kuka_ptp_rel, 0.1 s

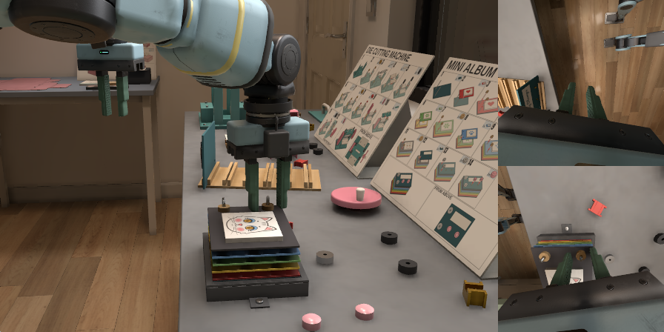R joints 115 13 -109 61 -82 73 125, 617 -107 80, 1 -1 -100, 98 20 0, 34. L joints 120 46 -96 132 -90 86 157, 367 165 175, 1 0 -100, -95 32 -1, 22. Torso joints 417. Base. Camera 502 -850 348, 11 96 -27, 99 -12 0

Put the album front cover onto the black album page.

R: PTP_REL {A1 1.18, A2 0.34, A3 0.52, A4 0.64, A5 0.44, A6 1.16, A7 0.14}
L: PTP_REL {A1 -0.12, A2 0.00, A3 0.00, A4 -0.68, A5 -0.06, A6 0.00, A7 -0.42}
